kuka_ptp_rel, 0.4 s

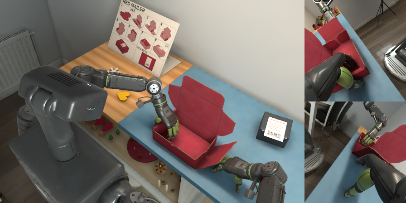R joints 56 59 -64 80 120 -72 -82, 465 -278 887, 0 16 -99, 2 99 16, 96, tips 15 -11 123, 21 101 126, 4 106 125, -13 106 121, -28 102 104. L joints 74 29 -86 81 104 -64 -43, 470 49 882, -13 9 -99, 0 100 9, 48, tips 15 -15 125, 21 -78 125, 4 -78 125, -13 -79 122, -27 -81 109. Torso joints 437. Base. Camera -141 -454 1893, 51 47 -72, 68 -74 0

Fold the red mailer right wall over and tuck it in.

R: PTP_REL {A1 -1.72, A2 -2.45, A3 2.10, A4 -0.60, A5 3.36, A6 1.46, A7 -0.36}
R: GRIP(63.7)
R: SET_thumb({thumb_x 0.1, thumb_y 12.6, thumb_z 0.2})
R: SET_index({index_x -0.2, index_y -15.6, index_z 0.1})
R: SET_middle({middle_x 0.2, middle_y -18.7, middle_z 0.2})
R: SET_ring({ring_x 0.0, ring_y -19.1, ring_z 0.1})
R: SET_little({little_x 0.1, little_y -15.0, little_z 4.5})
L: PTP_REL {A1 0.00, A2 -0.04, A3 0.00, A4 -0.06, A5 0.01, A6 -0.02, A7 -0.02}
L: GRIP(52.2)
L: SET_middle({middle_x -0.7, middle_y -1.0, middle_z -0.4})
